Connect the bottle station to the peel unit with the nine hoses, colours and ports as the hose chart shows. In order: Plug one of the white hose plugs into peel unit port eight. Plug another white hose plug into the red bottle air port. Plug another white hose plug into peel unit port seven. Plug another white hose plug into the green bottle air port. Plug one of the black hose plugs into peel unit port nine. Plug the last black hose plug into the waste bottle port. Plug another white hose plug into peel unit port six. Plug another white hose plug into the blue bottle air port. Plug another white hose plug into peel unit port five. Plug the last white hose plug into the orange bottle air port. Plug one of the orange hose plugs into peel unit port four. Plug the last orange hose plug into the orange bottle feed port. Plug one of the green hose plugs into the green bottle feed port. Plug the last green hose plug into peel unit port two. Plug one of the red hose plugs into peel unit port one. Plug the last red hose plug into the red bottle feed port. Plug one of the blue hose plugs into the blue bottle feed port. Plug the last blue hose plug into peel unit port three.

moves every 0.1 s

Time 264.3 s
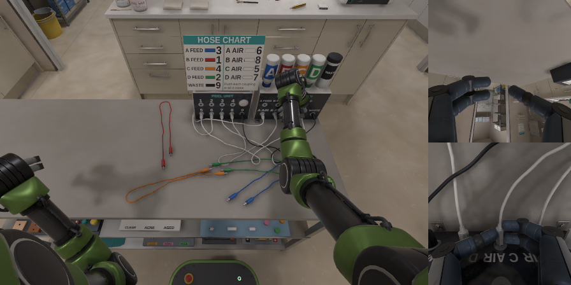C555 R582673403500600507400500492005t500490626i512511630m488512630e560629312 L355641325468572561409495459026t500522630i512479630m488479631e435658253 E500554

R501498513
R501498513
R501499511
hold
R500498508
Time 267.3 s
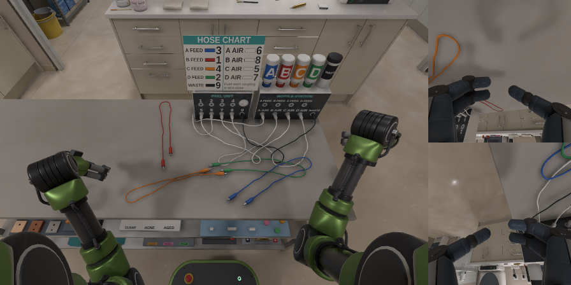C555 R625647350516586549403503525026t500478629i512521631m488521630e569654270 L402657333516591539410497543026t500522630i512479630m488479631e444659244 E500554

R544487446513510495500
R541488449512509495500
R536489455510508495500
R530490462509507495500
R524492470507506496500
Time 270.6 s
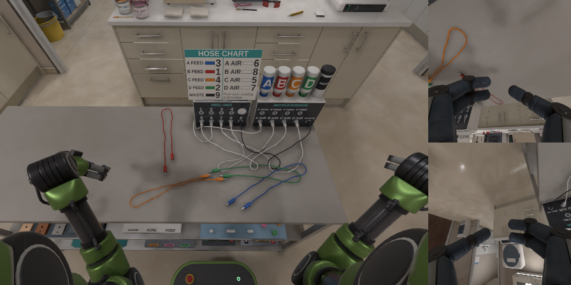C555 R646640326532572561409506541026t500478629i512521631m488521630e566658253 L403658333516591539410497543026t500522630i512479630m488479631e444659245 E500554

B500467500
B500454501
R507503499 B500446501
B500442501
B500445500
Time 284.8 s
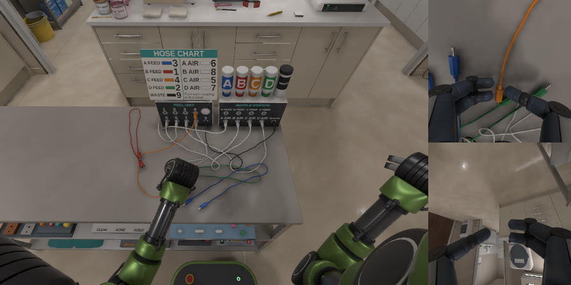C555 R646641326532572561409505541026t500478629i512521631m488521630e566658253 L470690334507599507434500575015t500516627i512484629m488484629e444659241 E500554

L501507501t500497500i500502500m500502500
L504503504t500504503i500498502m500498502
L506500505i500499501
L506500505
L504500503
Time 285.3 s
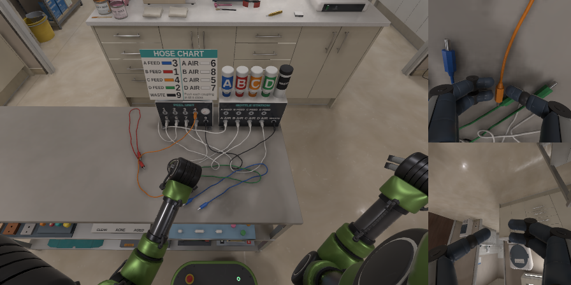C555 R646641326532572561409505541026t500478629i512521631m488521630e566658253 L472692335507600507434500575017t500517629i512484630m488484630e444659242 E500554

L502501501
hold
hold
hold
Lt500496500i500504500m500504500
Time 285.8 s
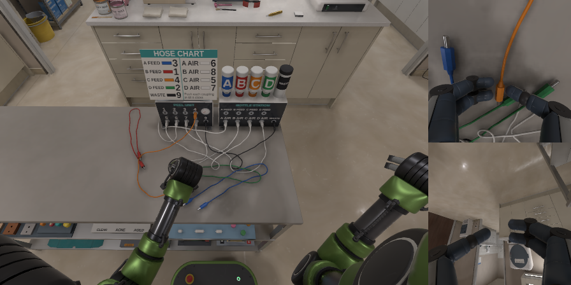C555 R646641326532572561409505541026t500478629i512521631m488521630e566658253 L472693336507599507434500575017t500518629i512484630m488484630e445659243 E500554

L499501499t500495500i500505500m500505500
L499502499
L499503499t500495500i500505500m500505500
Lt500501500i500505500m500499500
L500504499t500497499i500502499m500503499
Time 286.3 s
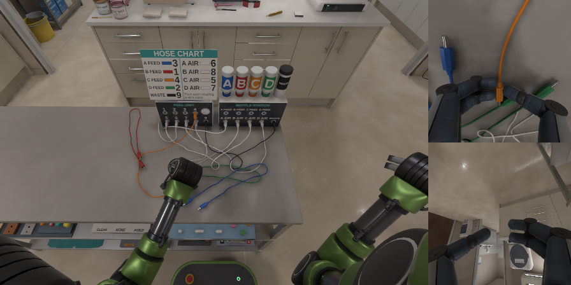C555 R646641326532572561409505541026t500478629i512521631m488521630e566658254 L472693336507599507434499575008t500513629i512489631m488487631e445659243 E500554

Lt500489493i500508495m500509495
L499504499t500482488i500513492m500515492
Lt500481487i500514492m500516491
hold
hold
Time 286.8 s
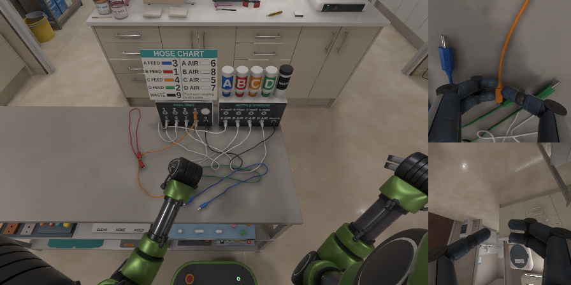C555 R646641326531572561409505541026t500478629i512521631m488521630e566658254 L472693336507599507434500575005t500511627i512489629m488488630e445659243 E500554

L499488499t500484488
L499473499
L500461499
L500462498
L500474499
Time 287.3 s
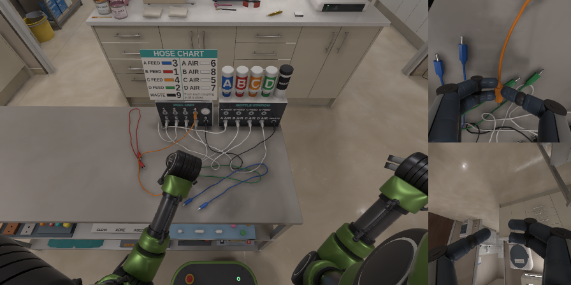C555 R646641326532572561409505541026t500478629i512521631m488521630e566658253 L472681336508599507434500575004t500510626i512489630m488488630e446659246 E500554

L499487499
hold
hold
hold
L499488506500497500500
L499475514500494499500
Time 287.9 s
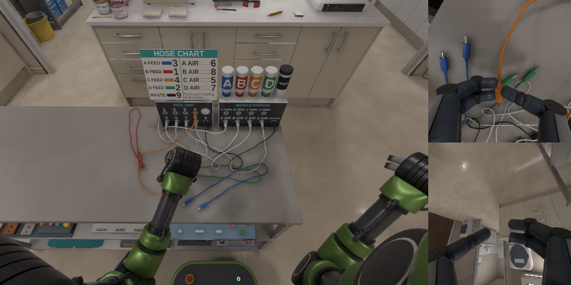C555 R646641326532572561409505541026t500478629i512521631m488521630e566658254 L472678337507599507433500574004t500510626i512489630m488488630e447659248 E500554

L499462523501490499500
L499457530501488499500
L498459540502483500500
L498466549502479500500
L498478556502476500500
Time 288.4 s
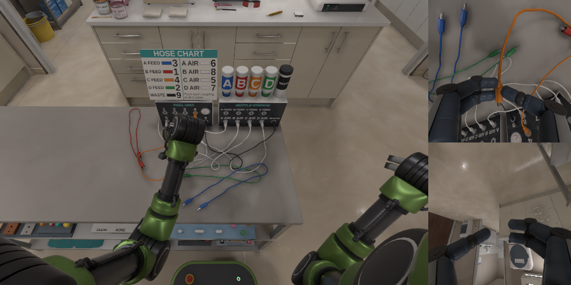C555 R646641326532572561409505541026t500478629i512521631m488521630e566658253 L472662353506599511417499556004t500510626i512489630m488488631e455655268 E500554

L498488559502475500500
L497495558503475500500
L497498554503477500500
L498499547503480500500
L498499538503483500500
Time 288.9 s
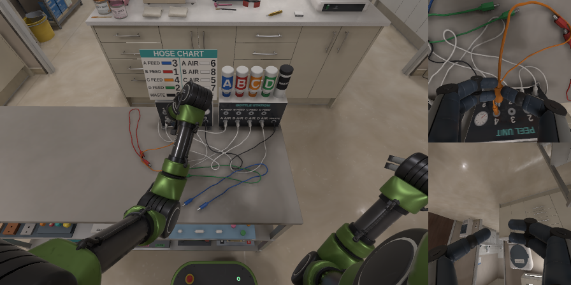C555 R646641326532572561409505541026t500478629i512521631m488521630e565658253 L471660376502599515404498527004t500510626i512489630m488488631e461644290 E500554

L499499524502489500500
hold
hold
hold
hold
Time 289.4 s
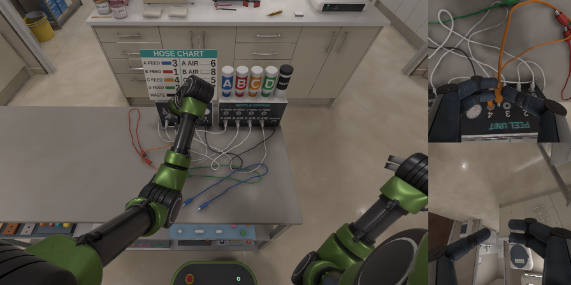C555 R646641326532572561409505541026t500478629i512521631m488521630e565658253 L471660382501599516401498517004t500510626i512489630m488488631e463641295 E500554

B500497500
B500489500
B500478500
B500467500
B500458500
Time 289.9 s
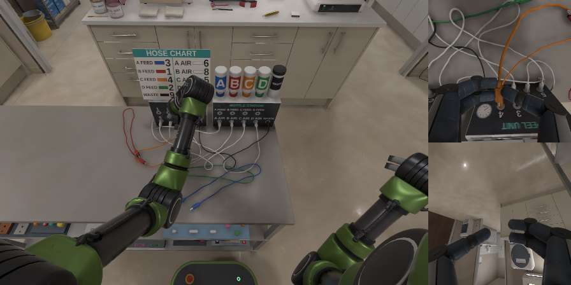C555 R646640326532572561409506541026t500478629i512521631m488521630e568658253 L472660382501599516402498517004t500510626i512489630m488488631e465641295 E500554

B500450500
B500444500
B500439500
B500438500
B500438500
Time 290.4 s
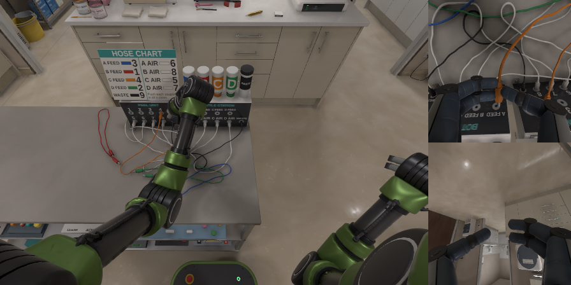C555 R646641326531572561409505541026t500478629i512521631m488521630e562658253 L471660382501599516402498517004t500510626i512489630m488488631e459641295 E500554

B500441500
B500445500
B500451500
B500459500
B500468500
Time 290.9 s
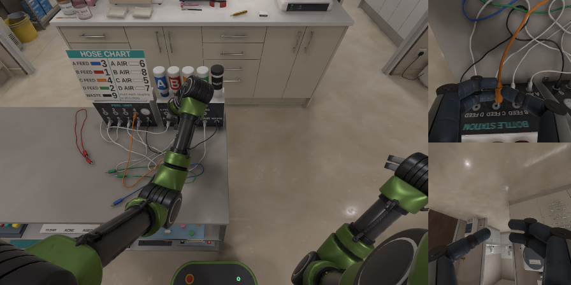C555 R645641326531572561409505540026t500478629i512521631m488521630e562658253 L470660382500599516402497517004t500510626i512489630m488488631e459641295 E500554

B500479500
B500490501
hold
hold
hold
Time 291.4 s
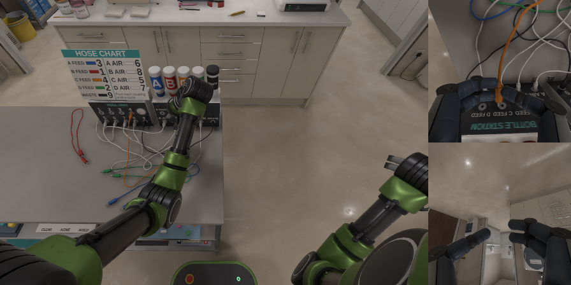C555 R645640326532572561409506540026t500478629i512521631m488521630e566658253 L471660382501599516402498517004t500510626i512489630m488488631e463641295 E500554

hold
hold
hold
hold
hold
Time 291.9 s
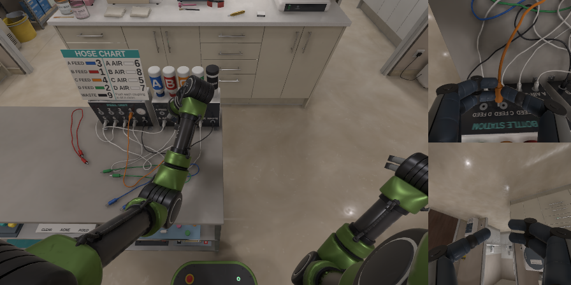C555 R646641326531572561409505541026t500478629i512521631m488521630e565658253 L471660382500599516402498517004t500510626i512489630m488488631e462641295 E500554

L497504514496496499500
L496509527492493499500
L496517535492493499500
L497524531495496499500
L498525523498498499500
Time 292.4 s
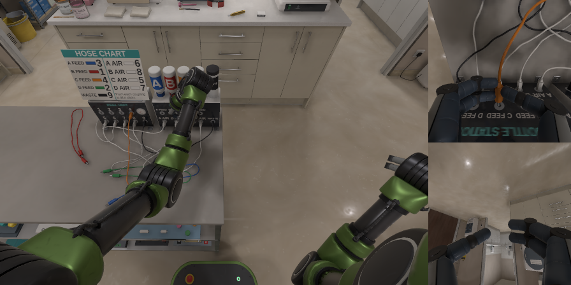C555 R646641326531572561409505541026t500478629i512521631m488521630e565658253 L470665392501600508401500510004t500510626i512489630m488488631e463632305 E500554

L498521516
L499513509
hold
hold
hold
hold
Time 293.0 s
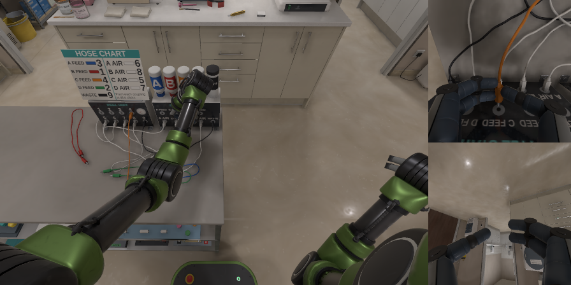C555 R646641326531572561409505541026t500478629i512521631m488521630e565658253 L470671397501600508400500510004t500510626i512489630m488488631e463629309 E500554

L499499502501500500500
L499499505
L499499508501500500500
L499499508501500500500
L499499508
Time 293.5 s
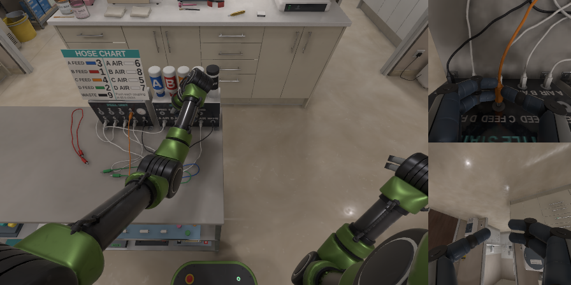C555 R646641326532572561409505541026t500478629i512521631m488521630e565658253 L470671400501600509400500510004t500510626i512489630m488488631e464627310 E500554

L499499507
L499499508
L499499510
L499499511
L499499513
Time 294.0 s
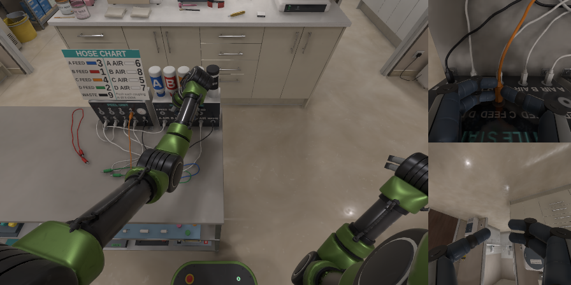C555 R646641326532572562409505541026t500478629i512521631m488521630e565658254 L470671403501600509400500510004t500510626i512489630m488488631e464624314 E500554

L499499513
L499499511
L499499510
L499499508
L499499505
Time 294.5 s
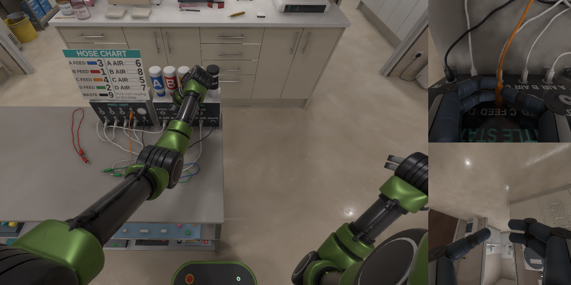C555 R646640327531572562409505541026t500478629i512521631m488521630e566658255 L470671405501600509400500510004t500510626i512489630m488488631e464622316 E500554

L499499501
L499499498
L499499495
hold
hold
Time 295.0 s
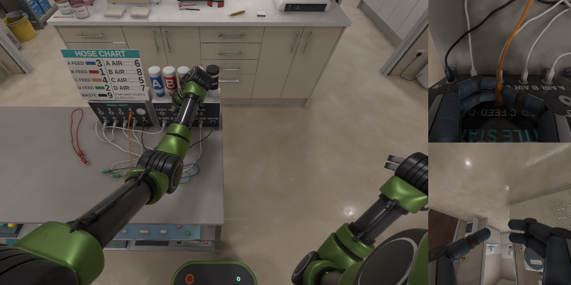C555 R646641326532572561409505540026t500478629i512521631m488521630e566658253 L470671402501600509400500510004t500510626i512489630m488488631e464625312 E500554

hold
R485501499498494501500 L499499498t500485490
R469504502496487502500 L499498499t500491494i500509494m500510493
R451508504494479502500 L499496499t500503501i500498499m500500498
R442510506492474502500 L498492498t500511503i500491500m500492499
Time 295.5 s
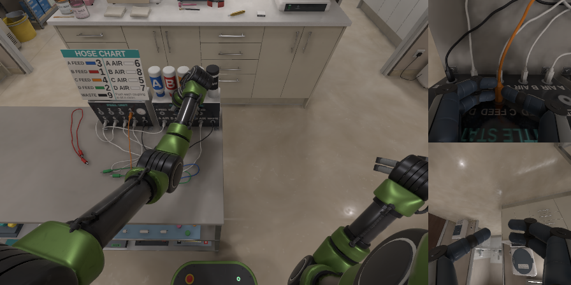C555 R634643327520576562403505525026t500478629i512521631m488521630e563658250 L470671402501600509400500510007t500512626i512488630m488487631e464624313 E500554

R435511507491471502500 L496481493t500512504i500490501m500491500
R432511508490470502500 L491470486502499500500t500511503i500491501m500491501
R430512508490469501500 L477467476504497500500t500505502i500496501m500496501
R430512508490469501500 L462470468506495500500t500501500i500499500
R429513508490468500500 L448479461508494500500
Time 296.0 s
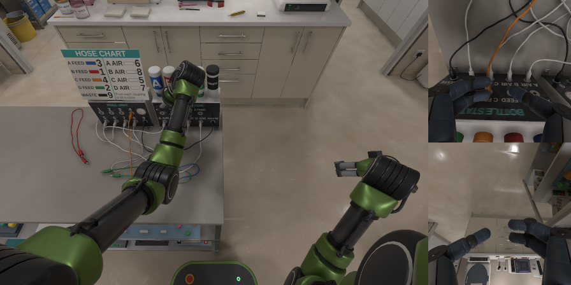C555 R607648330495584553401504484026t500478629i512521631m488521630e556659244 L464660396501599513400500507027t500523630i512479631m488478631e461631307 E500554

R429512509490468499500 L441485459509493501500
R428513509491468497500 L438489458510492501500
R429512509491469496500 L438490459510492501500
R429513509491469496500 L438490459510492501500
R430513510492469495500 L438490458509492502500
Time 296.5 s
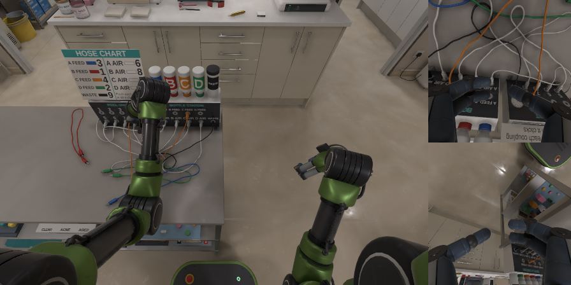C555 R576654334479592533420503440026t500478629i512521631m488521630e555659242 L438654379498596528400499496026t500522629i512479631m488478631e450646291 E500554

R433512509493470495500 L438490458509492502500
R437511508494472495500 L438490459509492503500
R444509507495476495500 L438490459510492503500
R454508506496480496500 L439490459510492503500
R470505504498487497500 L440490459510492503500
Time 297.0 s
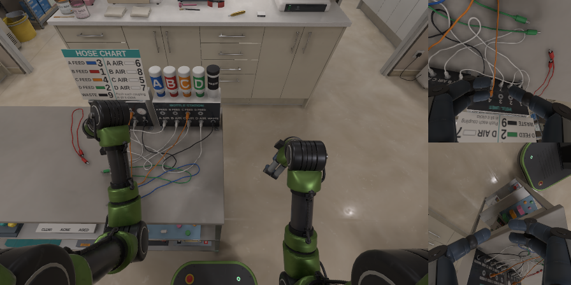C555 R549659338477596514452502412026t500478629i512521631m488521630e555659246 L408650360490590543402498483026t500522629i512479631m488478631e441654274 E500554

L440490459510492504500
L440490459509492504500
R500499499500500501500 L440490459509492504500
L440490459509492504500
L441490460510492505500
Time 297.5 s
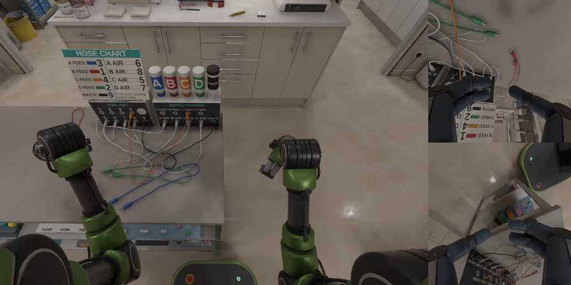C555 R546660338477596513455501411026t500478629i512521631m488521630e555659247 L381645343480582553404496471026t500522629i512479631m488478631e437657261 E500554

L443490461509492505500
L447491464508493504500
R501500499 L453492468507494504500
L460493472506494504500
L468494477505495503500
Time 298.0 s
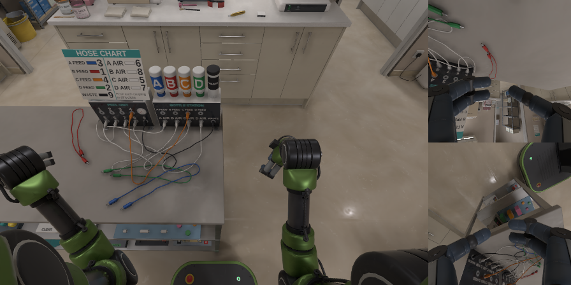C555 R547660338477596513455501411026t500478629i512521631m488521630e555659247 L359642329471574560408495461026t500522629i512479631m488478631e435658254 E500554

L476495483504496503500
L485497489
hold
hold
hold
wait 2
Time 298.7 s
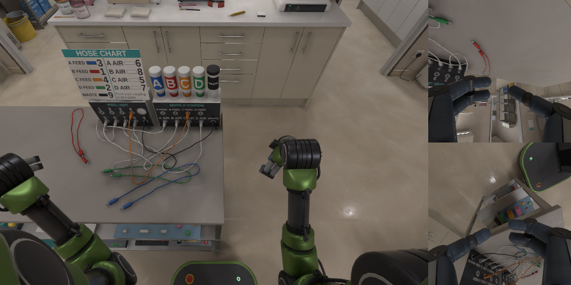C555 R547660338477596513455501411026t500478629i512521631m488521630e555659247 L354641325467572561409494459026t500522629i512479631m488478631e435658253 E500554

L502499499
hold
hold
hold
hold
B500504500
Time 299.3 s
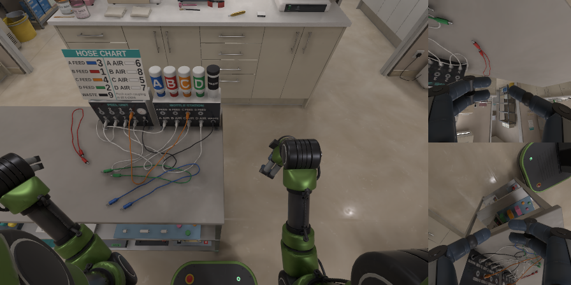C555 R547660338477596513455501411026t500478629i512521631m488521630e555659247 L354641325467572561409494459026t500522629i512479631m488478631e435658253 E500554

B500512500
B500521500
B501530500
B501538501
L497501500 B501545501
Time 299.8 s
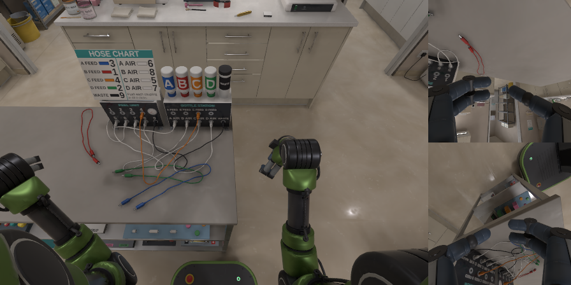C555 R546660338477596513455501411026t500478629i512521631m488521630e557659247 L354641325467572561409494459026t500522629i512479631m488478631e436658253 E500554

B501551501
B501557501
B501562501
B501565501
B501567501
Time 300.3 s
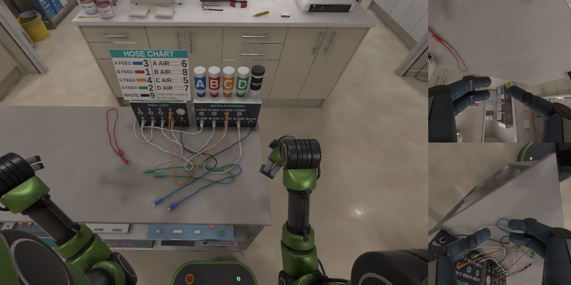C555 R547660338477596513455501411026t500478629i512521631m488521630e559659247 L354641326467572561409494459026t500522629i512479631m488478631e438658253 E500554

B501568501
B501568501
B501567501
B501565501
B501561501
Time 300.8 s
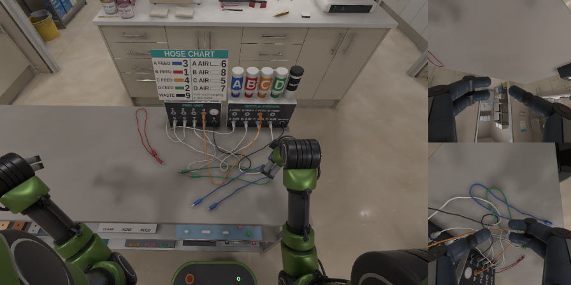C555 R547660338477596513455501411026t500478629i512521631m488521630e559659247 L355641326468572561409494459026t500522629i512479631m488478631e438658253 E500554

B501556501
B501550500
B501544500
B501537500
B500529501
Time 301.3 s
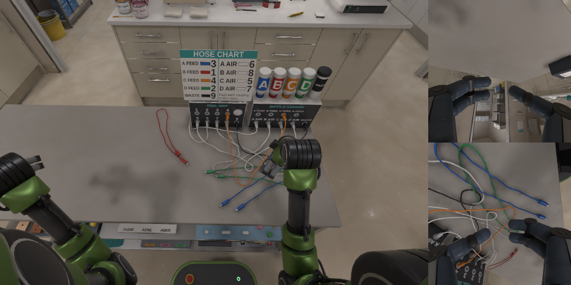C555 R547660338477596513455501411026t500478629i512521631m488521630e558659247 L355641326468572561409494459026t500522629i512479631m488478631e437658253 E500554

B500520501
B500511500
hold
hold
hold
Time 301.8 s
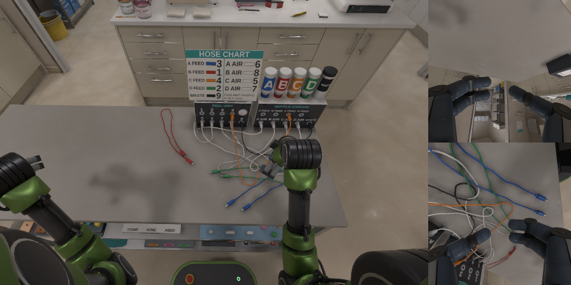C555 R547660338477596513454501411026t500478629i512521631m488521630e555659247 L355641326467572561409494459026t500522629i512479631m488478631e435658253 E500554

hold
hold
hold
hold
hold
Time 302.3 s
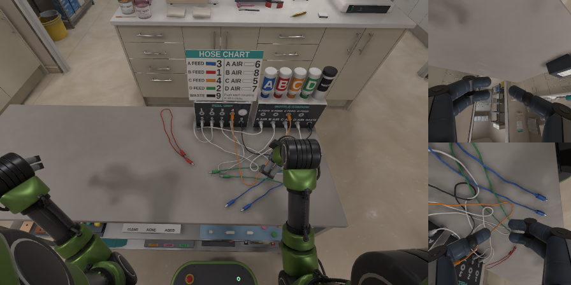C555 R547660338477596513455501411026t500478629i512521631m488521630e555659247 L355641326467572561409494459026t500522629i512479631m488478631e435658253 E500554

hold
R487500501499494498500
R471500503498488496500
R454500505497482494500
R446502506497479493500
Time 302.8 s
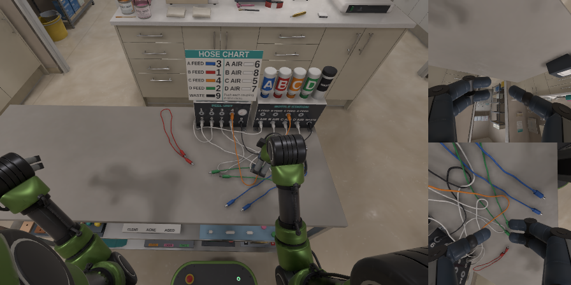C555 R536660339481598507468501405026t500478629i512521631m488521630e554659251 L354641326467572561409494459026t500522629i512479631m488478631e435658253 E500554

R444512506497478493500
R447523506498478493500
R457535504499482495500
R469542502500487496500
R481543501500492498500
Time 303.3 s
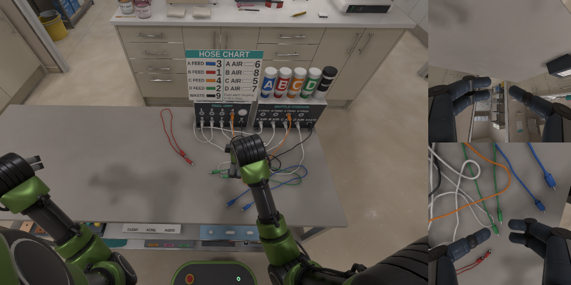C555 R517671341489599501494500400026t500478629i512521631m488521630e551658254 L355641326467572561409494459026t500522629i512479631m488478631e435658253 E500554

R489540500500495499500
R495533500
R498526499
R500516499
hold
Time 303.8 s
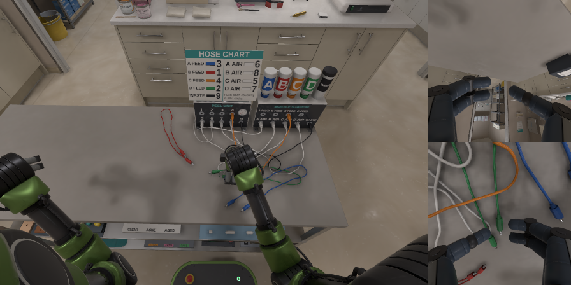C555 R514685342490599500498500400026t500478629i512521631m488521630e552659250 L354641326467572561409494459026t500522629i512479631m488478631e435658253 E500554

hold
hold
R501505499t500504500i500496500m500496500
R501510499t500503499i500498499m500498499
R500515499t500509495i500493497m500493497
R500516499t500502499i500498499m500499499
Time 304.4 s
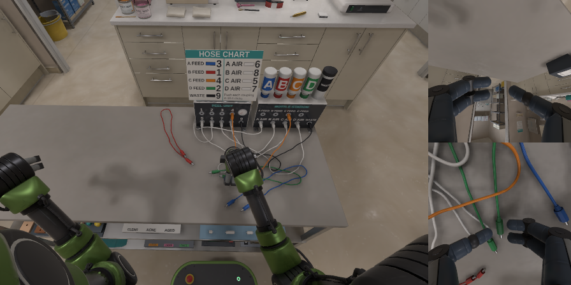C555 R514688342490599500498500400019t500482628i512518630m488518629e553659249 L354641326467572561409494459026t500522629i512479631m488478631e435658253 E500554

R500515499t500508496i500494498m500494498
R501512499t500498503i500500502m500501502
Rt500502500i500498500m500498500
Rt500496503i500502502m500502502
hold
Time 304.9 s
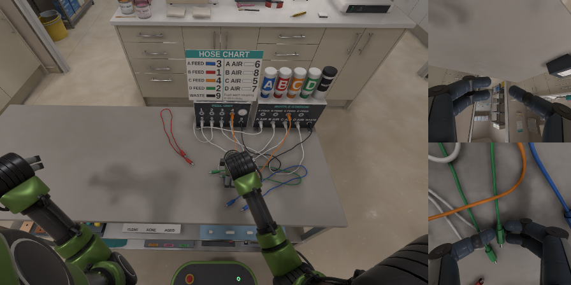C555 R514693342490599500498500400013t500485628i512515630m488515629e553659248 L354641326467572561409494459026t500522629i512479631m488478631e435658253 E500554

hold
R501500500t500504501i500496501m500496501
R501501500i500495500
R500502499i500495500m500495500
R500503499i500495500
